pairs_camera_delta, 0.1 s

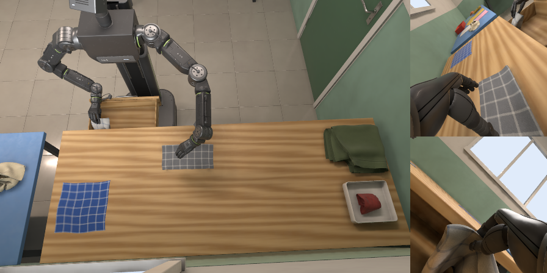R -647 -89 1601, 3 91 41, 3 41 -91, 0, tips 12 30 106, 16 43 106, 3 41 106, -11 39 103, -23 40 92. L -102 72 1408, 0 38 92, 92 -35 15, 81, tips 12 10 103, 18 -89 104, 3 -90 106, -11 -91 102, -23 -85 87. Base. Camera 2217, 0 -38 -92

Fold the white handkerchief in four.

R: position x=-1 y=-13 z=+13 rotation rx=+3.9 ry=-0.5 rz=+0.2 thumb thumb_x=+2 thumb_y=+21 thumb_z=-8 index index_x=+0 index_y=-11 index_z=-4 middle middle_x=+1 middle_y=-6 middle_z=-3 ring ring_x=+0 ring_y=+0 ring_z=+0 little little_x=+0 little_y=+0 little_z=+0 | L: position x=+0 y=+0 z=+0 thumb thumb_x=+0 thumb_y=+0 thumb_z=+0 index index_x=+0 index_y=-1 index_z=+0 middle middle_x=+0 middle_y=+0 middle_z=+0 ring ring_x=+0 ring_y=+0 ring_z=+0 little little_x=+0 little_y=-2 little_z=-2 | base forward=+0 left=+0 turn_left=+0.0
